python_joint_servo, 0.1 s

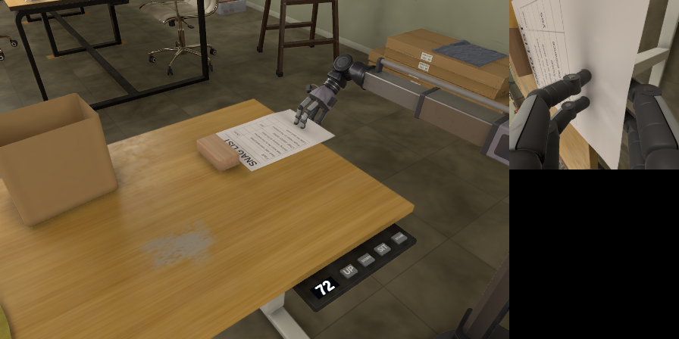R joints 101 189 189 48 -89 91, 70 -878 826, 73 -15 -67, -66 14 -74, 5, tips 19 -10 147, 18 11 147, -18 11 147, -18 -14 147. Torso joints 661. Camera 1035 -218 1515, -59 -54 -61, -68 73 1
arm.servo_j([1.757, 0.189, 0.189, 0.835, -1.561, 1.584])
arm.gripper.move(0.005)
arm.move_thumb(0.019, -0.010, 0.147)
arm.move_index(0.018, 0.011, 0.147)
arm.move_middle(-0.018, 0.011, 0.147)
arm.move_ring(-0.018, -0.014, 0.147)
torso.move(0.661)

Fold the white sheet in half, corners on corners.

arm.servo_j([1.758, 0.188, 0.188, 0.844, -1.561, 1.581])
arm.gripper.move(0.000)
arm.move_thumb(0.019, -0.002, 0.144)
arm.move_index(0.018, 0.000, 0.142)
arm.move_middle(-0.018, 0.000, 0.142)
arm.move_ring(-0.018, -0.004, 0.142)
